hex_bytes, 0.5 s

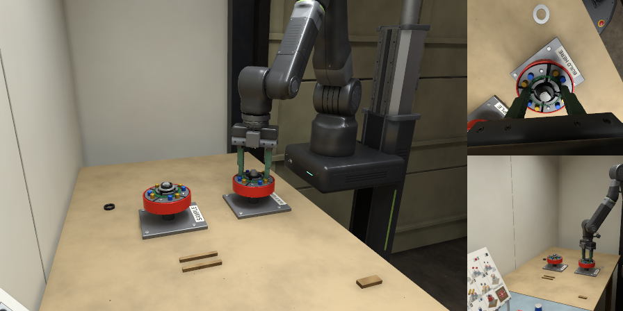R 56 301 791, -1 100 0, 97 1 -22, 56. Base. Camera 395, 0 31 95, 100 -1 0

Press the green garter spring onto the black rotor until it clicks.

80B80D8B38008008007DD7FE8017FD
